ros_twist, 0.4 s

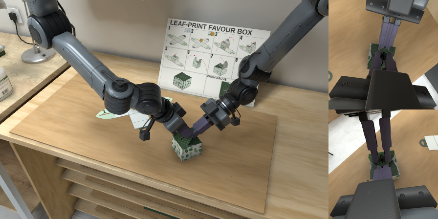R 107 -156 82, -55 61 -56, 71 70 7, 2. L 89 -138 101, 40 -41 -82, -71 -70 0, 14. Base. Camera -541 -305 724, 72 27 -63, 34 -94 -2

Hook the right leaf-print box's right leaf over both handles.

right_twist: {linear: {x: 0.007, y: -0.010, z: 0.006}, angular: {x: 0.00, y: 0.00, z: 0.00}}
right_gripper: {position: 0.017}
left_twist: {linear: {x: 0.002, y: -0.002, z: 0.000}, angular: {x: 0.00, y: 0.00, z: 0.00}}
left_gripper: {position: 0.014}
cmd_vel: {linear: {x: 0.000, y: 0.000}, angular: {z: 0.000}}
